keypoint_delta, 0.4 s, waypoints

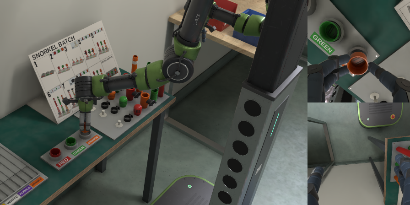R 296 1013 1737, 0 100 -1, -60 0 -80, 126, tips 0 -75 146, 12 74 147, -12 74 147. L -147 1159 1308, 0 100 -1, -8 1 100, 30, tips 0 24 145, 12 -24 146, -12 -24 146. Base. Camera 1984, 6 62 79, 99 -10 0

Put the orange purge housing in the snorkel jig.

R500500500i500500500m500500500 L503508500497500482495499512t500492498i500506499m500506499 B500500500
